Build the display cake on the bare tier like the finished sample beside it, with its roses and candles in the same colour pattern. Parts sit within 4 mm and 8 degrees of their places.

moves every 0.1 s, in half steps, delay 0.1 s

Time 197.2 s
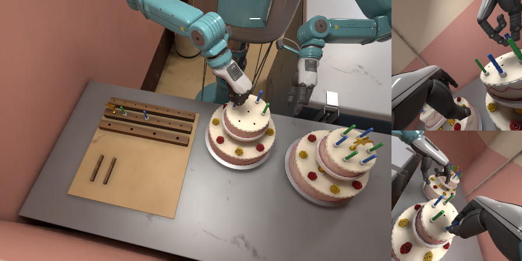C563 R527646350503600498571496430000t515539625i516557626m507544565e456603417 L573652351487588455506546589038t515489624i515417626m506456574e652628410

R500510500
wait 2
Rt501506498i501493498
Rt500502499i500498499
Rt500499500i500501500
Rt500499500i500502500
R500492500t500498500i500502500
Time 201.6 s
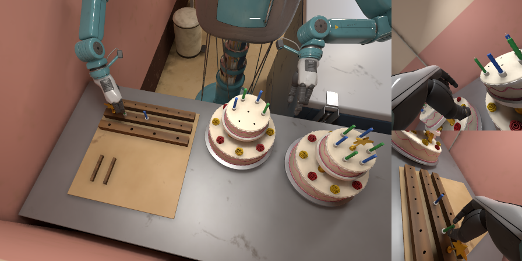C563 R427689371500600500540500409008t515531625i515564626m506544574e421617458 L573653350487588455506546589038t515489624i515417626m506456574e652628410

R500514500
hold
hold
R498500500t500504500i500495500
R498500500500502500500t501506500i501493500
Ri501492500
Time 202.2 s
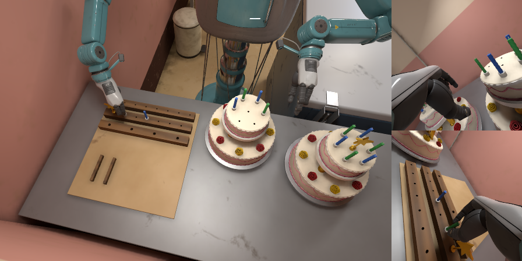C563 R426691370500600500540500408003t515534625i516560626m506544574e421618458 L573653350487588455506546589038t515489624i515417626m506456574e652628410

R498500500500500500500t500506499i501492499
Rt500505500i501493499
Rt500504499
Rt501507497i501492497m500500497
R500500500t501507497i501493497
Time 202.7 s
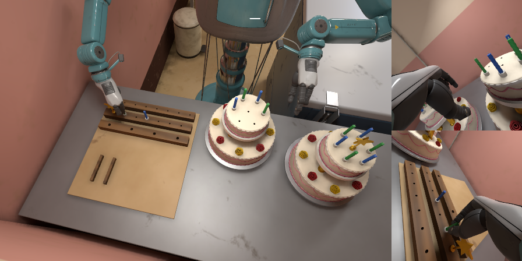C563 R426691370500600500540500408000t515536625i516555626m506544573e421618458 L573653351487588455506546589038t515489624i515417626m506456574e652628410

R500488500t501510497i501491497m500500497
R500472500t500509498m500500497
R500448500
R502424500t501508498m500500497
R500404500
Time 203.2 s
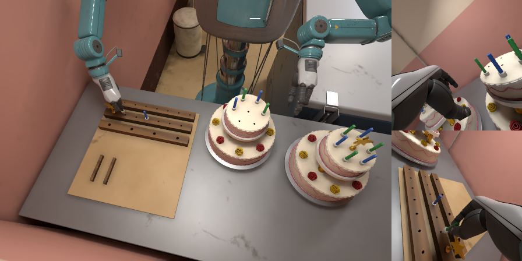C563 R426680370500600500540500408000t515537625i516555626m506544569e419613460 L573653350487588455506546589038t515489624i515417626m506456574e652628410

R502394500m500500497
R508392497e489458509
R521396493e492456501
R545408487500496498500
R568424481500490498500
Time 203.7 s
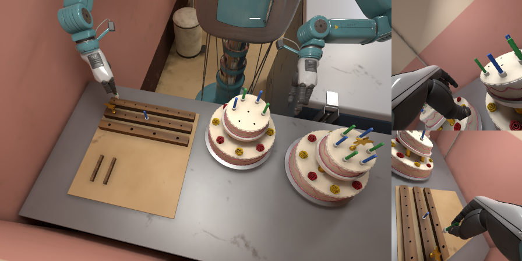C563 R431653369500600500541500409000t515537625i516555626m506544566e416603461 L573653351487588455506546589038t515489624i515417626m506456574e652628410

R586442474500488500500
R596456471500488500500
R600464469500490498500
R600466469498490498500
R600468469498488498500e528486448
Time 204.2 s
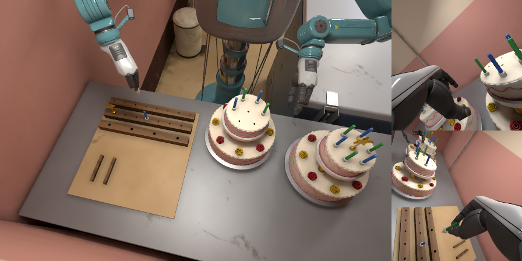C563 R453642362501600500549499413000t515537625i516555626m506544566e420600452 L573653350487588455506546589038t515489624i515417626m506456574e652628410

R600466469498488498500
R600468469500490500500
R600468469500490500500
R600466469498490498500
R600466471498488498500
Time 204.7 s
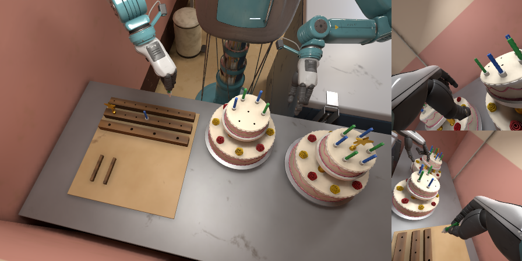C563 R483632353502600499558498419000t515537625i516555626m506544566e432596434 L573653350487588455506546589038t515489624i515417626m506456574e652628410

R602468471498488500500e560478442
R602470469498488500500e566476444
R602474469498488498500e570480449
R602480469500490498500
R602488469500490500500
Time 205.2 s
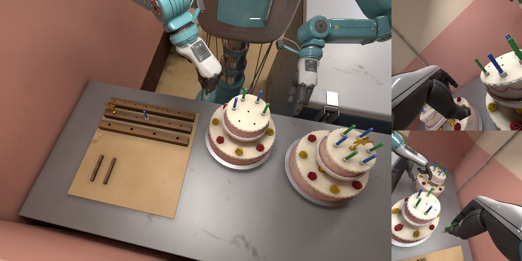C563 R510624345503600499566497425000t515537625i516555626m506544566e451591419 L573653351487588455506546589038t515489624i515417626m506456574e652627410

R602496469498490500500
R586510474498492500500
R566528480498494498500
R537552489
R514568495
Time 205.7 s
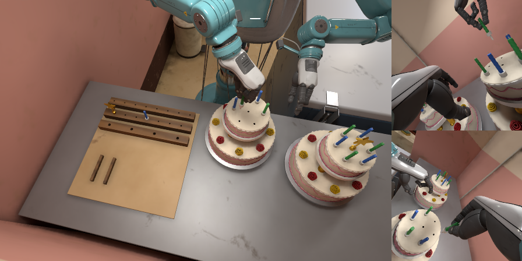C563 R530630339503600499571497430000t515537625i516555626m506544566e468594412 L573653351487588455506546589038t515489624i515417626m506456574e652627410

R502560498
R500540500e496516502
R500520500
R500506500500500502500
hold
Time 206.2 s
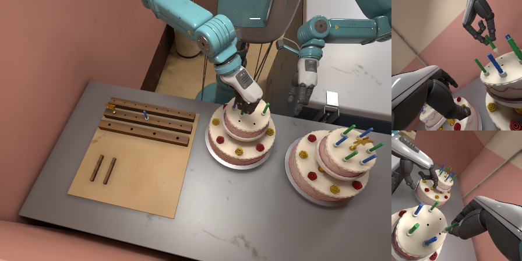C563 R531639339503600498571496430000t515537625i516555626m506544566e468598412 L573653351487588455506546589038t515489624i515417626m506456574e652627410

hold
R498504498
R498510498
R500514498
R500516500
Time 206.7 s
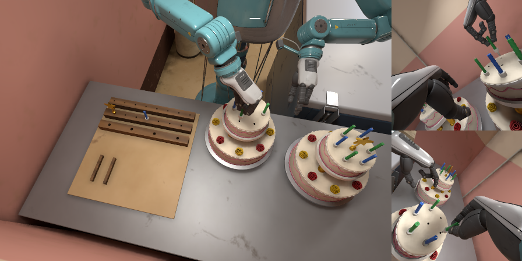C563 R531641338503600498571497430000t515537625i516555626m506544566e468599412 L573653350487588455506546589038t515489624i515417626m506456574e652627410

R500518500
R500518500
R500518500
R500520500
R500520500
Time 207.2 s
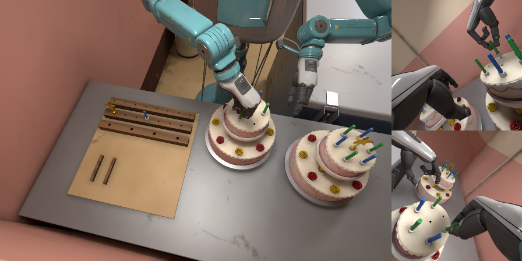C563 R531645338503600498571497430000t515537625i516555626m506544566e468601412 L573653351487588455506546588038t515489624i515417626m506456574e652627410

R500518500
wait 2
R498506500t501507498i501494498
Rt500502499i500498499
Rt500499500i500501500
R500504500t500498500i500501500
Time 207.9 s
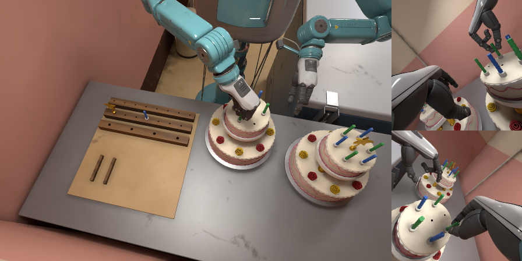C563 R531647339503600498571497430000t515536625i516555626m506544566e468602413 L573653351487588455506546588038t515489624i515417626m506456574e652627410

R500490500t500498500i500502500
R498472500t500498500i500502500
R492448503t500495500i499507500m500500501
R479438509m500501503
R451450517500504500500t500497499i499505499m500501504e449472516
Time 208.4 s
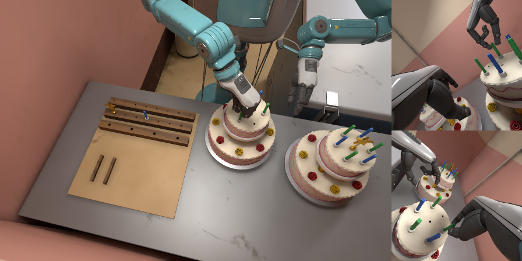C563 R529640339503600498571497430005t515532625i516560626m506544566e466598413 L573653350487588455506546589038t515489624i515417626m506456574e652627410

R424474525500510500500i500502499m500501504e424482529
R404492531502512500500m500500502
R395506535502512500500m500500502
R393520535502512500500t500501500m500500502
R397534533502512500500
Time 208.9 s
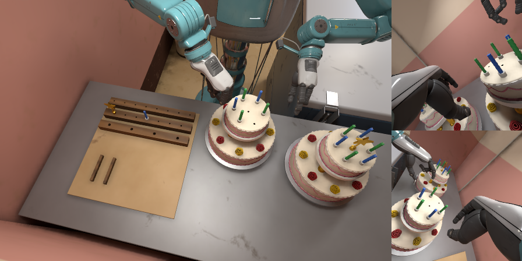C563 R507636346502600498564497424009t515530624i516563625m506545571e444598423 L573653350487588455506546589038t515489624i515417626m506456574e652627410

R404548531502512502500e434518556
R408558532502514502500i500499500m500499501e442518554
R412566530502514500500
R414570528502514500500m500499501
R414572528502512502500m500500501
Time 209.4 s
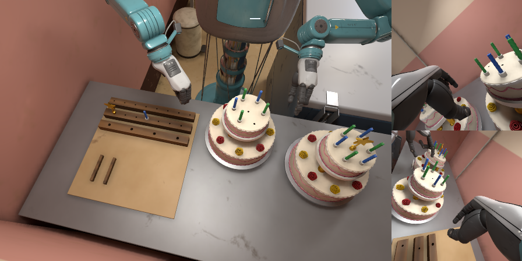C563 R482650355502600499555498416007t515531624i516563625m506544573e429604438 L573653351487588455506546589038t515489624i515417626m506456574e652628410

R414572528502512502500m500500501
R416572528500512502500
R416570528500512500500
R420566527502512500500e481512539
R428558523502510502500
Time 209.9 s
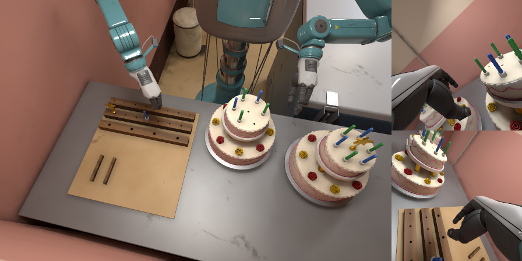C563 R459669362501600499545499411007t515531624i516562625m506544574e422610451 L573653351487588455506546589038t515489624i515417626m506456574e652627410

R449544516500508502500
R467528510
R486512503500502500500
R496504502
hold
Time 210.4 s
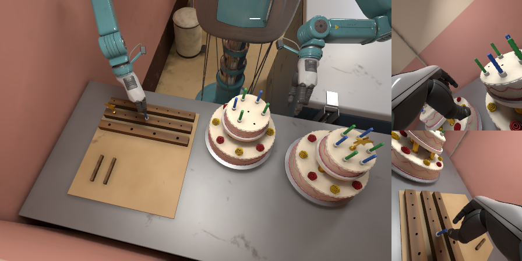C563 R449677365500600500540500409007t515531624i516562625m506544574e421612454 L573653351487588455506546589038t515489624i515417626m506456574e652627410

hold
R500512500
R500528500
R500546500500502500500
R500556500
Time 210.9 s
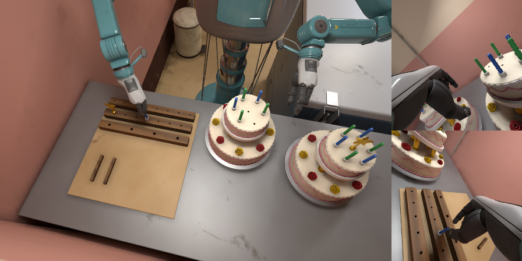C563 R449683366500600500540500408007t515531624i516562625m506544574e422614454 L573653351487588455506546589038t515489624i515417626m506456574e652627410

R498550500
R500534500
R500514500
R500504500
hold
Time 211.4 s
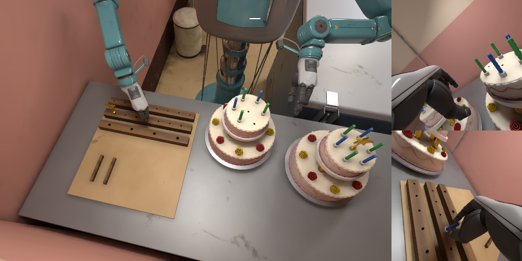C563 R449691366500600500540500408007t515531624i516562625m506544574e424618453 L573653350487588455506546589038t515489624i515417626m506456574e652627410

hold
Rt500503500i500496500
R500500500
Rt500503500i500496500
Rt500503500i500495500
Rt500503500
Rt500503500i501495500
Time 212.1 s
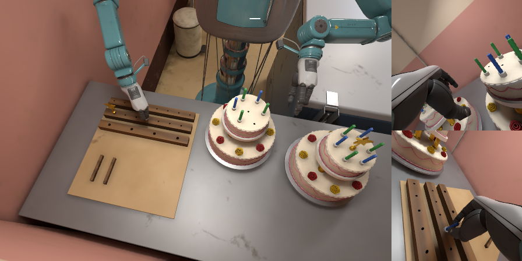C563 R449691366500600500540500408000t515535624i516557626m506544574e424618453 L573653350487588455506546589038t515489624i515417626m506456574e652627410

Rt500499500i500498500
R500498500t500503499i501495498m500500499
R500488500t501505498i501494497m500500497
R500472500t501507498i501494498
R500446500i501495499m500500497
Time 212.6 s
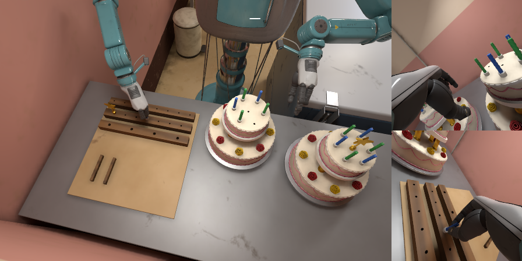C563 R449688366500600500540500408000t515535624i516555625m506544572e423617453 L573653350487588455506546589038t515489624i515417626m506456574e652627410

R500422500m500500497
R500404500m500500497e483454509
R500394500m500500497
R508390497
R521392493500498500500m500500497
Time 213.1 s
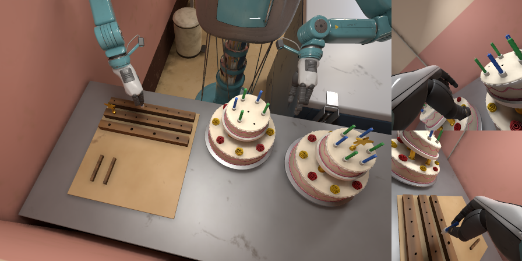C563 R450663365500600500539500408000t515536624i517555626m506544568e419606456 L573653351487588455506546588038t515489624i515417626m506456574e652627410

R543404487500494500500
R566416480500490500500
R584434474500488500500
R592446470500488498500e530478442
R596454469500488498500e536478438
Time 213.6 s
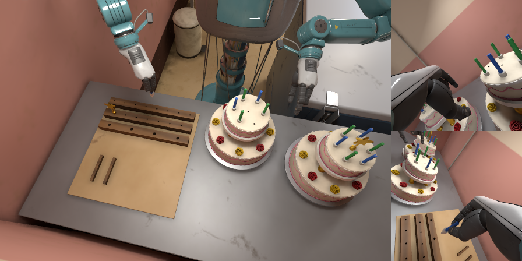C563 R467642360500600499547499412000t515536624i517555626m506544565e424600445 L573653351487588455506546589038t515489624i515417626m506456574e652628410

R596454469500488498500e542480439
R598456469500488500500e548480439
R598456471498488500500
R598458471498488498500
R598460469498488498500
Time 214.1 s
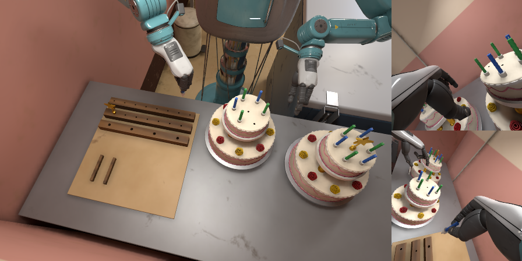C563 R493630352501600499557499418000t515536624i517555626m506544565e437594429 L573653350487588455506546589038t515489624i515417626m506456574e652627410

R601466467498488498500
R603474467498488500500
R605482467498488500500e581480454
R607488467498488498500
R607494467498488498500
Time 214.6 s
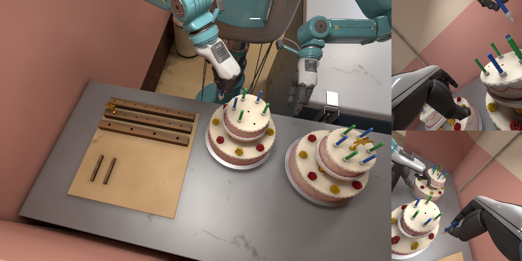C563 R521624343502600499566498425000t515536624i517555626m506544565e458590416 L573653350488588455506546589038t515489624i515417626m506456574e652627410

R603500467498488500500
R588514472498490500500
R570530479498492500500
R539552487
R514568495
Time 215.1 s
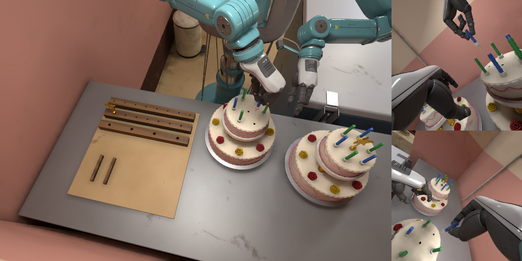C563 R542630337502600498572497430000t515536624i517555626m506544565e480593410 L573653350487588455506546589038t515489624i515417626m506456574e652627410

R502562498
R500540500e496516500
R500518500
hold
hold
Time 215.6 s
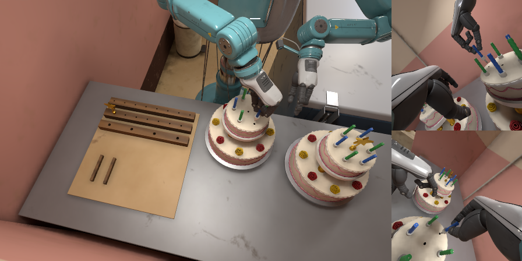C563 R542639336503600498571497430000t515536624i517555626m506544565e479597410 L573653351487588455506546589038t515489624i515417626m506456574e652628410

hold
R498506500498500496500
R498510500496500494500
R498512500496500494500
R498512500498500496500
R500518498
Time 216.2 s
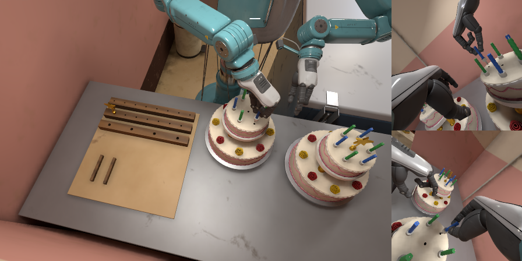C563 R542641336506600496571493430000t515536624i517555626m506544565e477600411 L573653350487588455506546589038t515489624i515417626m506456574e652628410

R500520498500500498500
R500520500
R498520500
R500522500
R500522500t502505499
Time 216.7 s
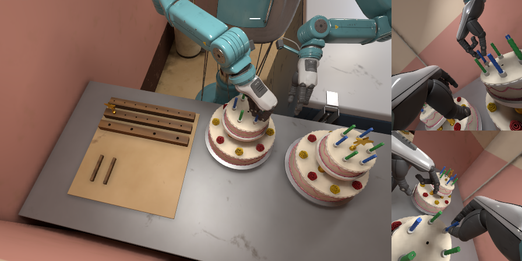C563 R542645336508600496571491430000t515536624i517555626m506544565e477603411 L573652351487588455506546588038t515489624i515417626m506456574e652627410

R500516500
hold
hold
Rt500502500i500497499
Rt499500500i500499500
Rt500499500i500501500
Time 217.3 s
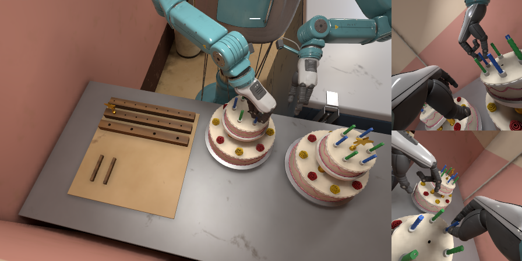C563 R542647336508600496571491430000t516536624i516555626m506544565e477603411 L573653351487588455506546588038t515489624i515417626m506456574e652628410

Rt500498500i500502500
R500490500t500498500i500502500
R498474502t501497500i500503500
R496452502t500497500i499507500m500500502
R490440503t500498500i499506499m500501504
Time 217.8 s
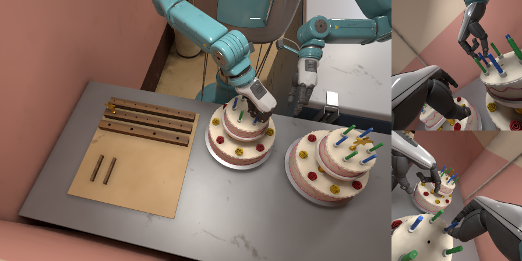C563 R541644336507600496571492430004t516533624i516558626m506544565e476601411 L573653350487588455506546589038t515489624i515417626m506456574e652628410

R484450505500502500500t499499500m500500504
R473470508500506500500i499501500m500501504e470478504
R453486513502512500500m500500502
R434492520502516500500m500500502
R414498526502520502500m500500502
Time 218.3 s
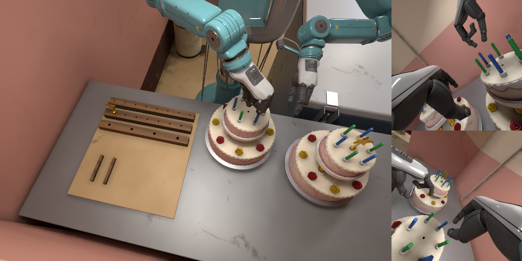C563 R533635338507600496567492426008t515531624i515563626m507545571e465596413 L573653350487588455506546588038t515489624i515417626m506456574e652627410

R402500529502522502500
R396502529502524500500m500500502e413494540
R396508531502524500500
R398512531502522500500
R400518529504520500500m500499501
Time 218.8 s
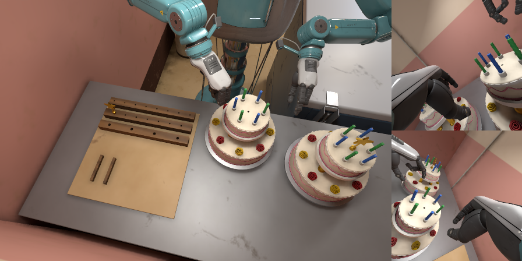C563 R507636346505600495550493413008t515531624i515563626m507544573e442597425 L573653350487588455506546589038t515489624i515417626m506456574e652628410

R400528529504524502500
R402536529504528502500
R404542527502528502500e450510555
R406546528502524502500e456508553
R408548528502524500500
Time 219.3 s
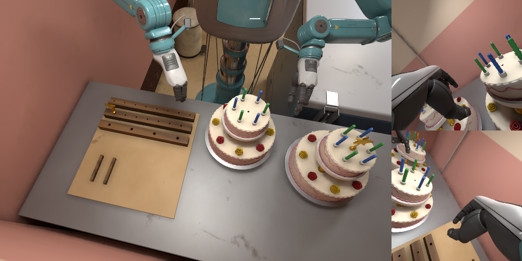C563 R481644354503600496528495404007t515531624i515563626m507543574e428600439 L573652350487588455506546588038t515489624i515417626m506456574e652627410

R408548526502524500500
R406548526502524502500
R406548528502524502500
R406548528502524500500
R408546528502524500500
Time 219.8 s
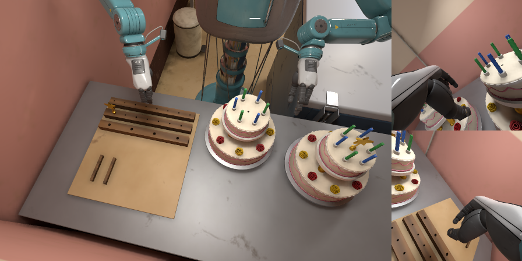C563 R456657361502600497507497400007t515531624i515563626m507543574e420604453 L573653350487588455506546589038t515489624i515417626m506456574e652627410

R406546528502524502500e483502539
R406548526502524502500
R406546526502524502500
R408548528502524502500
R414544526502522500500
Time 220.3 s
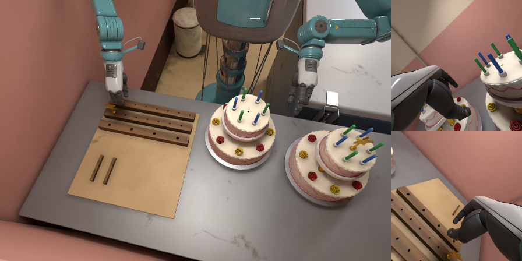C563 R433668368501600499487499401007t515531624i515563626m507543574e417605461 L573653350487588455506546589038t515489624i515417626m506456574e652628410

R424538523502520500500
R445528514502514502500
R465518510500508502500
R486508505500504500500
hold
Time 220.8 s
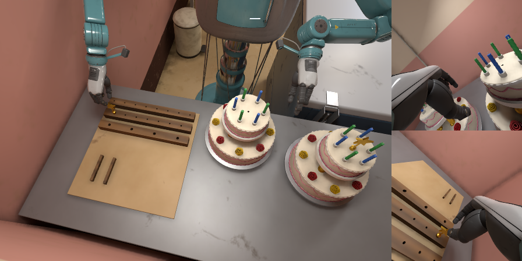C563 R415677373500600500471500404007t515531624i515563626m507543574e416607466 L573653350487588455506546589038t515489624i515417626m506456574e652628410

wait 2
R500500498
hold
R500508500
R500520500500500502500
R500534500
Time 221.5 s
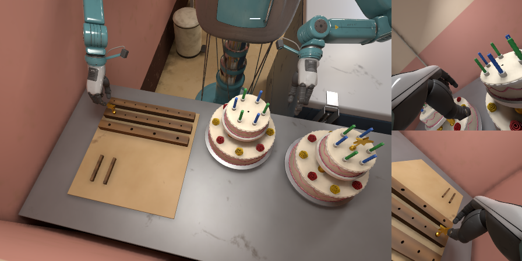C563 R415679373500600500471500404007t515531624i515563626m507543574e416608465 L573653351487588455506546589038t515489624i515417626m506456574e652628410

R498542500t500502500i501496500
R500536500t500504500i501494500
R500524500t500504500i501494500
R500512502t500504500i501494500
Rt500504500i501494500
